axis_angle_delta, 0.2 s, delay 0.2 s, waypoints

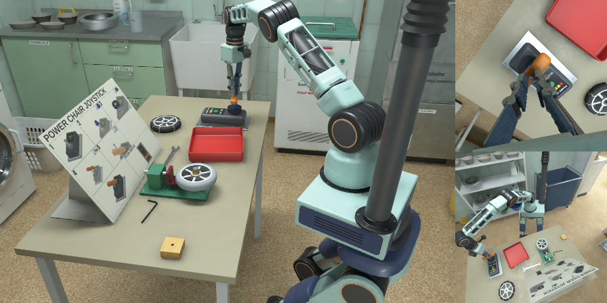R 600 -302 146, 1 2 -100, 13 99 2, 16. Base. Camera -188 846 712, 50 -69 -52, -82 -58 -2

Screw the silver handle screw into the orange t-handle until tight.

position: 0.0 0.0 -0.2; rotation: -0.02 -0.01 1.00 46.8; gripper: 1.6
base: 0.0 0.0 0.0
